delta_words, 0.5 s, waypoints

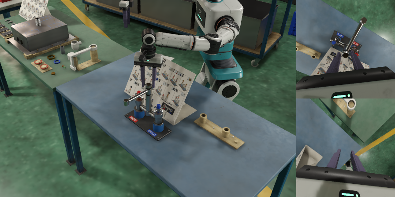R -141 889 1972, 0 100 0, 24 0 97, 42. L 0 910 1306, 0 100 0, -98 0 19, 40. Base. Camera 1168, 0 61 79, 100 0 0

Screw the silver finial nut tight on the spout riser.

R right 0 L right 0 ccw 34 close 22 B500500500
